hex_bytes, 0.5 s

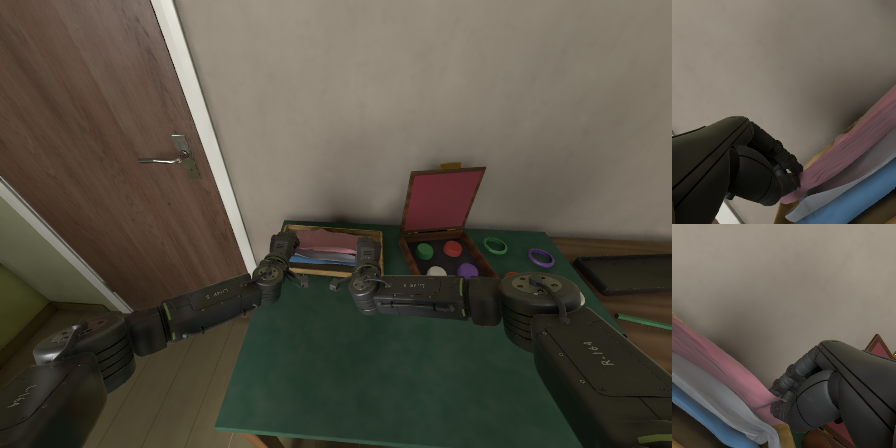R 76 548 511, 7 74 67, 7 -67 74, 0, tips 11 33 103, 20 41 105, 5 44 104, -8 36 47, -18 35 43. L -123 548 532, 7 74 67, -7 67 -74, 0, tips 14 -33 104, 22 -40 105, 6 -42 104, -8 -36 47, -18 -35 43. Base. Head 0 41. Camera 605, 0 66 75, 100 0 0

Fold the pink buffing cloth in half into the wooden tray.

8057527EE7AA800804FFF8008008008008008008008008008008008008008008007FF8AD7EE8627FC805FFF800800800800800800800800800800800800800800800800800800800800
